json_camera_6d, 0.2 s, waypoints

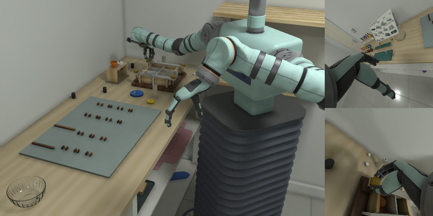R -85 -297 2095, -2 88 47, 65 -35 67, 19, tips 9 25 104, 20 56 105, 6 56 105. L 60 26 931, -2 88 48, 91 -19 38, 81, tips 13 10 103, 18 -89 104, 3 -90 105. Base. Camera 828, 2 -88 -48
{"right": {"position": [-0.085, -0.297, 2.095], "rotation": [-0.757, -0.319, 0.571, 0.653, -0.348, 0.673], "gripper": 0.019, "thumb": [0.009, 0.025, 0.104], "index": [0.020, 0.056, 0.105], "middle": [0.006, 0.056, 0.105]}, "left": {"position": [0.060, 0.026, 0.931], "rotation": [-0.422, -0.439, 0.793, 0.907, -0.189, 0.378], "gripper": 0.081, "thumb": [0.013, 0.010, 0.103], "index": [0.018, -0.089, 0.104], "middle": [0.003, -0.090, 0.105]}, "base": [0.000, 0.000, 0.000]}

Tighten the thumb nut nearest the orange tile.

{"right": {"position": [-0.084, -0.297, 2.094], "rotation": [-0.711, -0.340, 0.615, 0.703, -0.332, 0.629], "gripper": 0.004, "thumb": [0.016, 0.042, 0.099], "index": [0.019, 0.048, 0.103], "middle": [0.005, 0.047, 0.102]}, "left": {"position": [0.060, 0.026, 0.932], "rotation": [-0.422, -0.439, 0.793, 0.907, -0.188, 0.378], "gripper": 0.081, "thumb": [0.013, 0.010, 0.103], "index": [0.018, -0.089, 0.104], "middle": [0.003, -0.090, 0.105]}, "base": [0.000, 0.000, 0.000]}
